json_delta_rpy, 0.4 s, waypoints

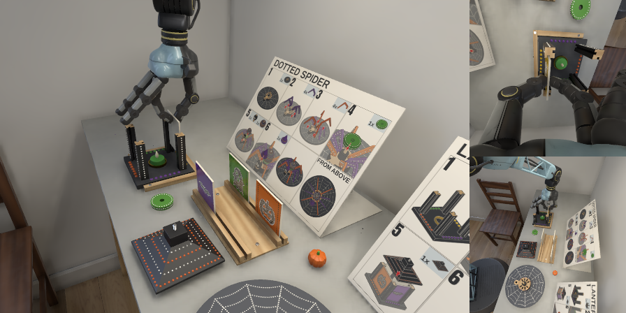R 818 243 148, -7 4 -100, -92 39 8, 0, tips 0 -11 176, 30 125 157, 0 10 177, -30 123 159. Base. Camera 316 -330 479, 69 51 -52, 61 -79 3

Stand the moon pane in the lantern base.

{"arm": {"position": {"x": -0.5, "y": -0.3, "z": -30.3}, "rotation": {"roll": 0.1, "pitch": -0.2, "yaw": 0.0}, "thumb": {"thumb_x": 0.0, "thumb_y": 12.7, "thumb_z": -5.6}, "index": {"index_x": 0.0, "index_y": 0.2, "index_z": -0.1}, "middle": {"middle_x": 0.0, "middle_y": -17.1, "middle_z": -8.1}, "ring": {"ring_x": 0.0, "ring_y": 2.1, "ring_z": -2.0}}, "base": {"forward": 0.1, "left": 0.0, "turn_left": 0.0}}
